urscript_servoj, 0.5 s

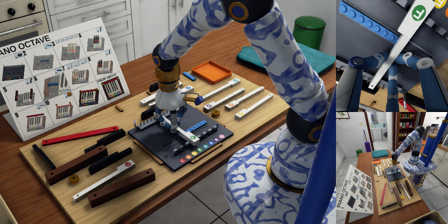R joints -52 27 -38 118 18 43 -87, 430 116 59, -1 -8 -100, 0 100 -8, 12, tips 0 -16 147, 10 8 145, -10 8 145. Torso joints 477. Base. Camera -248 689 765, 62 -51 -59, -64 -76 -2
servoj([-0.9060, 0.4666, -0.6652, 2.0632, 0.3083, 0.7533, -1.5154])
rq_move(234)
set_thumb([0.000, -0.016, 0.147])
set_index([0.010, 0.008, 0.145])
set_middle([-0.010, 0.008, 0.145])
set_torso([0.477])
set_base([0.000, 0.000, 0.0000])

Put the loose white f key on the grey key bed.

rq_move(219)
set_thumb([0.000, -0.021, 0.148])
set_index([0.014, 0.011, 0.145])
set_middle([-0.014, 0.010, 0.146])
